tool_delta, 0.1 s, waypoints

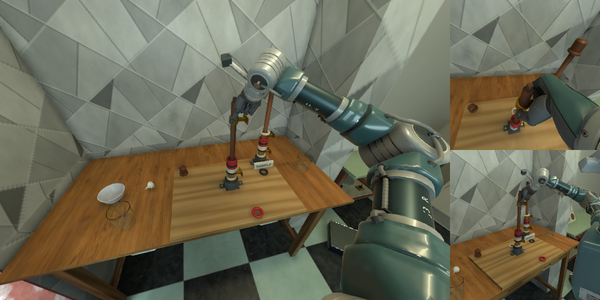R 33 224 516, -41 90 13, 30 0 95, 18, tips 14 23 124, 16 68 126, 6 45 64, -10 42 57, -21 41 52. Base. Head -25 35. Camera 609, 0 58 81, 100 0 0

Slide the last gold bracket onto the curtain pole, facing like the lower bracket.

R467500570500500499484t500507498i500493499m500500500r499500499l500500500 B500500500 E503501
